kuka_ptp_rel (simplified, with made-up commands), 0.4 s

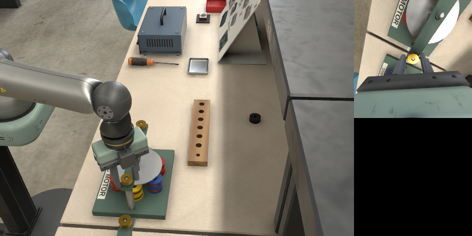R joints 73 58 70 75 -53 82 -130, 527 -373 132, 0 0 -100, 83 56 0, 35. Torso joints 524. Camera 726 -932 782, -10 76 -64, 99 10 -4

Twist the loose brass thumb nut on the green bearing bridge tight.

PTP_REL {A1 -0.01, A2 -0.06, A3 -0.06, A4 0.00, A5 0.06, A6 -0.02, A7 0.16}
GRIP(19.2)
